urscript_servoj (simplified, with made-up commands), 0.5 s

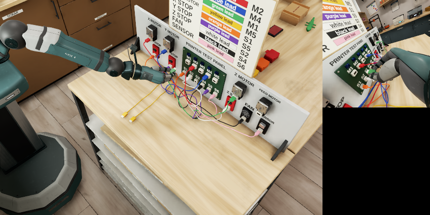R joints -48 53 70 -14 76, 588 645 156, 4 91 -40, 100 -4 -1, 4, tips 15 33 125, 16 58 125, 7 45 63. Torso joints 612. Base. Camera 1190 30 1009, -46 42 -78, 69 73 -1
servoj([-0.8413, 0.9214, 1.2270, -0.2411, 1.3233])
rq_move(245)
set_thumb([0.015, 0.033, 0.125])
set_index([0.016, 0.058, 0.125])
set_middle([0.007, 0.045, 0.063])
set_torso([0.612])
set_base([0.000, 0.000, 0.0000])

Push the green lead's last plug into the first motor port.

servoj([-0.8791, 1.0863, 0.8579, 0.0624, 1.3291])
rq_move(254)
set_thumb([0.017, 0.051, 0.119])
set_index([0.019, 0.039, 0.118])
set_middle([0.007, 0.045, 0.062])
set_base([0.000, 0.000, -0.0005])
